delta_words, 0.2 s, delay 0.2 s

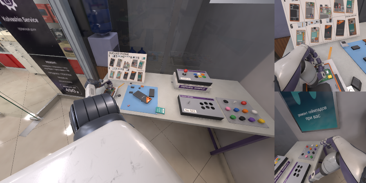R 475 254 65, 18 57 80, 98 -7 -18, 96, tips 15 -12 123, 21 106 124, 4 106 125, -13 107 122, -28 104 102. L -252 634 670, 55 83 6, -11 14 -98, 1, tips 18 -35 107, 19 -56 109, 6 -45 65, -10 -42 58, -22 -41 52. Base. Head 57 46. Camera 671, 0 72 69, 100 0 0

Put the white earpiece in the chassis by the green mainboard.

R right 0 L down 4 away 1 tipleft 1 close 1t500497498i500503498m500501502r500500501l501501502
